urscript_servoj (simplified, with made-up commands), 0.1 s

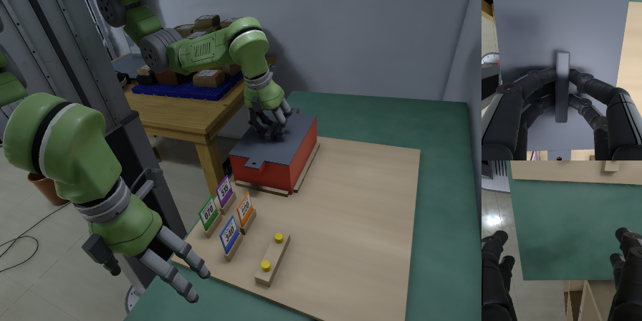R joints 12 -40 93 59 127 144 103, 428 -257 174, 4 6 -100, 99 15 5, 126, tips 18 -74 147, 18 74 147, -18 74 147, -18 -74 147. L joints -8 -55 90 70 117 132 -39, 379 216 132, 3 24 -97, 99 9 5, 9, tips 18 13 146, 18 -12 146, -18 -13 146, -18 12 146. Torso joints 809. Base. Camera 732 -378 565, -50 62 -60, 84 53 -16
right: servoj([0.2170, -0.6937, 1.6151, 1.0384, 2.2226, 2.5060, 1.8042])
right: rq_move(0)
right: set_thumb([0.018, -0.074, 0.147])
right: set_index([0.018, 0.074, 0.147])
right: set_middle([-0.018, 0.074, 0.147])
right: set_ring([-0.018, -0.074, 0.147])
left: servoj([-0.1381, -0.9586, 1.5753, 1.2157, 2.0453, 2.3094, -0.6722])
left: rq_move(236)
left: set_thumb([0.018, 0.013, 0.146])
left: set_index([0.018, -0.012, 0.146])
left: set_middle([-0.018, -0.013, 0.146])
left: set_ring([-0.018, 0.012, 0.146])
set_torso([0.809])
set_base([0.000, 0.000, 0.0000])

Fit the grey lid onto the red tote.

right: servoj([0.2107, -0.6903, 1.6119, 1.0397, 2.2245, 2.5021, 1.8043])
right: set_thumb([0.018, -0.072, 0.147])
right: set_index([0.018, 0.072, 0.147])
right: set_middle([-0.018, 0.072, 0.147])
right: set_ring([-0.018, -0.072, 0.147])
left: servoj([-0.1376, -0.9576, 1.5742, 1.2156, 2.0461, 2.3079, -0.6724])
left: rq_move(255)
left: set_thumb([0.018, -0.009, 0.135])
left: set_index([0.018, 0.019, 0.128])
left: set_middle([-0.018, 0.018, 0.128])
left: set_ring([-0.018, -0.019, 0.128])
set_base([0.000, 0.000, -0.0001])
